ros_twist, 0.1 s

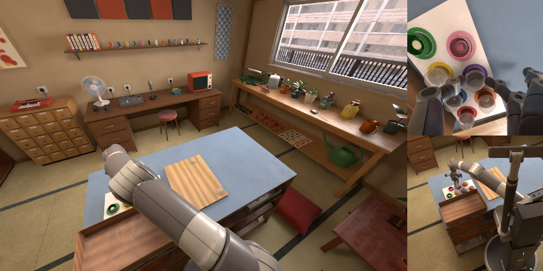R 636 429 63, 2 -1 -100, 97 -26 2, 41, tips 0 -33 176, 30 107 169, 0 31 178, -30 107 170. Base. Camera 23 135 853, 77 -20 -61, -25 -97 0

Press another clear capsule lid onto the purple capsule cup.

twist: {linear: {x: 0.001, y: 0.001, z: 0.020}, angular: {x: 0.00, y: 0.00, z: 0.00}}
gripper: {position: 0.026}
thumb: {thumb_x: 0.000, thumb_y: 0.000, thumb_z: 0.000}
index: {index_x: 0.000, index_y: 0.000, index_z: 0.000}
middle: {middle_x: 0.000, middle_y: 0.000, middle_z: 0.000}
ring: {ring_x: 0.000, ring_y: 0.000, ring_z: 0.000}
cmd_vel: {linear: {x: 0.000, y: 0.000}, angular: {z: 0.00}}
